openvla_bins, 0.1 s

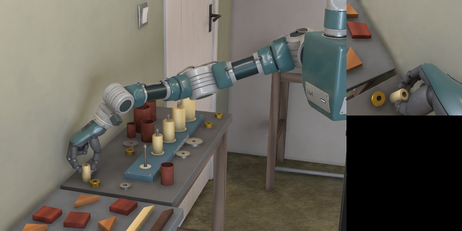R -255 149 1677, 0 94 34, -98 7 -20, 21, tips 15 26 124, 24 62 126, 6 64 125, -10 40 66, -22 39 60. Base. Camera 752, 0 -94 -34

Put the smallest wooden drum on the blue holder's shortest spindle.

128 128 128 128 128 128 53 128 127 128 129 130 128 128 129 128 128 128 128 128 128 128 128 128 128
